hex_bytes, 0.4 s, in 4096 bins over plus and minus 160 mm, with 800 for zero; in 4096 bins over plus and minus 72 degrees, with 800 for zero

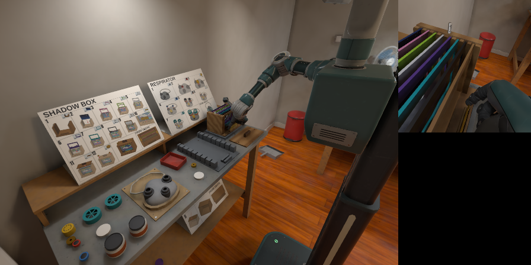R 192 556 1054, -32 90 29, 67 0 74, 57, tips 14 -2 124, 14 96 126, 6 45 63, -10 43 56, -22 42 51. Base. Camera 1447, -2 50 87, 100 4 0

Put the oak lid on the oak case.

8177FF7A480080080050280C7B080080C83E7F38007F287A8047DD84C8017EA853800800800
